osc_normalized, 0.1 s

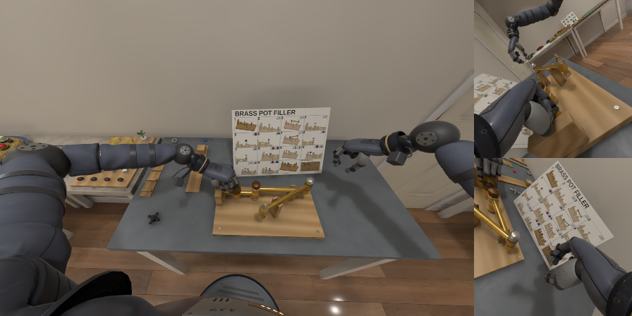R 538 -300 183, 0 0 -100, 71 70 0, 22, tips 15 29 124, 23 66 126, 7 65 125, -10 40 66, -22 39 60. L 430 85 87, -8 -33 -94, -2 94 -33, 0, tips 21 -47 79, 17 -47 124, 7 -44 74, -10 -40 66, -23 -39 60. Base. Camera 126 12 610, 67 11 -73, 16 -99 0

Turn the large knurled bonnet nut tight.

[0.000, 0.000, 0.000, 0.000, 0.000, 0.000, 0.54, 0.000, 0.000, 0.000, 0.000, 0.000, 0.000, 0.000, 0.000, 0.000, 0.000, 0.000, 0.000, 0.000, 0.000, 0.000, 0.046, -0.026, -0.001, 0.000, 0.000, 0.000, 1.00, 0.000, 0.000, 0.000, -0.002, -0.010, 0.001, 0.000, 0.000, 0.000, 0.000, 0.000, 0.000, 0.000, 0.000, 0.000, 0.000, 0.000, 0.000]
